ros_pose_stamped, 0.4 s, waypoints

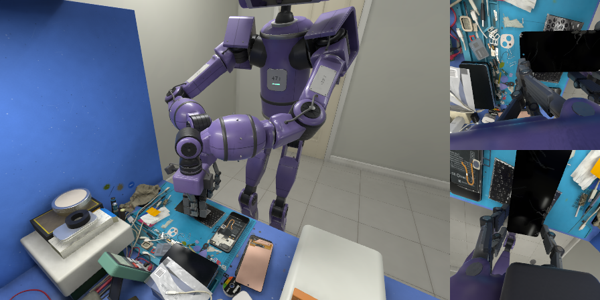R 484 -103 79, 0 0 -100, 13 -99 0, 75. L 608 -44 80, -1 -1 -100, -95 -31 1, 0. Camera 980 297 563, -76 -46 -46, -52 85 0
right_pose: {position: {x: 0.4839, y: -0.1032, z: 0.0785}, orientation: {x: -0.998, y: -0.063, z: 0.002, w: 0.000}}
right_gripper: {position: 0.0746}
left_pose: {position: {x: 0.6081, y: -0.0444, z: 0.0802}, orientation: {x: 0.810, y: -0.587, z: -0.001, w: 0.007}}
left_gripper: {position: 0.0000}

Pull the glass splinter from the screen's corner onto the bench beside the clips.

right_pose: {position: {x: 0.4837, y: -0.1033, z: 0.0789}, orientation: {x: -0.998, y: -0.063, z: -0.002, w: 0.004}}
right_gripper: {position: 0.0658}
left_pose: {position: {x: 0.6066, y: -0.0421, z: 0.0792}, orientation: {x: 0.810, y: -0.587, z: -0.001, w: 0.007}}
